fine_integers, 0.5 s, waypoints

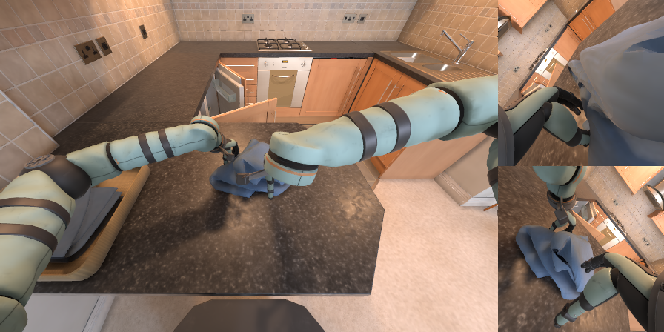R 424 -52 1019, 0 0 -100, 100 0 0, 81, tips 13 -10 103, 18 89 104, 3 90 105. L 583 66 937, 1 0 -100, -91 42 -1, 40, tips 12 -13 104, 18 -65 105, 4 -65 105. Base. Head 0 39. Camera 147 0 1365, 69 0 -73, 0 -100 0
42400,-5239,101887,22195,22214,-4,8060,1260,-1033,10330,1784,8898,10428,338,8963,10528,58261,6613,93682,-16841,26437,-68,3977,1228,-1294,10405,1772,-6513,10506,355,-6548,10481,0,0,0,15,6800

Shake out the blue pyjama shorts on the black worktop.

42404,-5251,101905,22192,22211,-5,8060,1258,-1031,10331,1785,8896,10429,337,8960,10529,58179,6628,93298,-16838,26485,-70,4022,1234,-1262,10406,1768,-6538,10490,356,-6568,10486,0,1,0,17,6800
